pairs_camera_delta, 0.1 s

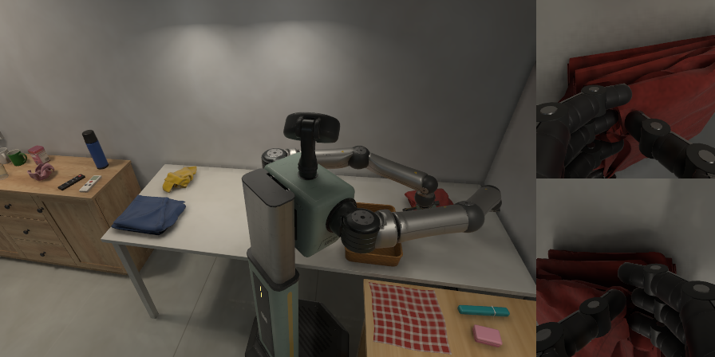R 907 166 1447, 13 31 94, 0 95 -31, 3, tips 0 -9 143, 23 4 144, 0 12 147, -23 8 145. L 746 160 1461, 45 35 82, -5 -91 42, 4, tips 0 8 143, 23 -5 144, 0 -13 147, -23 -7 145. Base. Camera 1108, -7 -81 -58

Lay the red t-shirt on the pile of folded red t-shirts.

R: position x=+0 y=+0 z=+1 rotation rx=-0.1 ry=+0.0 rz=+0.1 grip=+25 thumb thumb_x=+0 thumb_y=-16 thumb_z=+3 index index_x=+0 index_y=+16 index_z=+3 middle middle_x=+0 middle_y=+10 middle_z=+0 ring ring_x=+0 ring_y=+15 ring_z=+1 | L: position x=+0 y=-1 z=+0 grip=+26 thumb thumb_x=+0 thumb_y=+18 thumb_z=+2 index index_x=+0 index_y=-16 index_z=+2 middle middle_x=+0 middle_y=-9 middle_z=-1 ring ring_x=+0 ring_y=-15 ring_z=+1 | base forward=+0 left=+0 turn_left=+0.0
